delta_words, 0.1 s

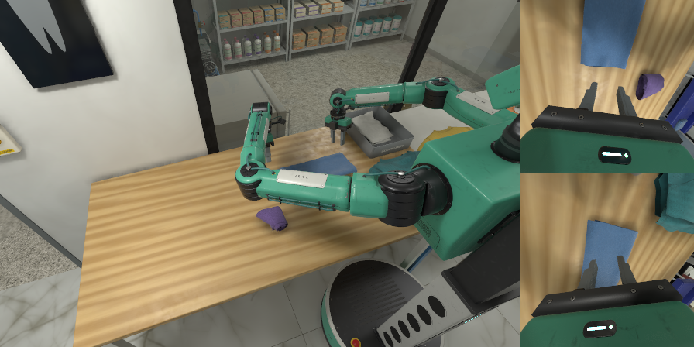R 348 868 981, 12 96 -27, 69 -27 -67, 39. L 9 842 857, 10 95 -29, 29 -31 -91, 37. Base. Camera 990, -2 74 67, 100 2 0

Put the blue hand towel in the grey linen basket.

R left 16 up 2 near 10 tipaway 1 ccw 7 tipleft 3 open 4 L left 3 up 9 near 11 tipaway 2 tipleft 1 B500500500
